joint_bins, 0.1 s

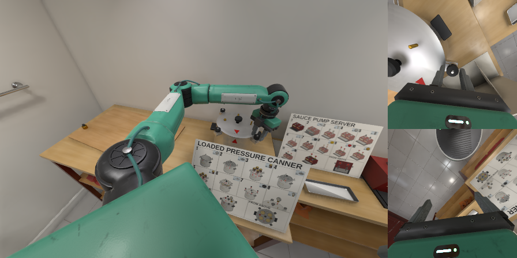R joints 106 44 -82 130 -69 97 -93, 397 -148 1147, 0 0 -100, 0 100 0, 110. L joints 84 50 -80 99 -93 96 42, 602 282 1019, -1 0 -100, -11 -99 1, 37. Torso joints 658. Base. Head 57 41. Camera 101 71 1456, 40 63 -66, 84 -54 0

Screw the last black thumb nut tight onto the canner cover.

128 128 128 128 128 128 128 255 127 128 130 128 128 129 173 85 128 128 128 128 128 128
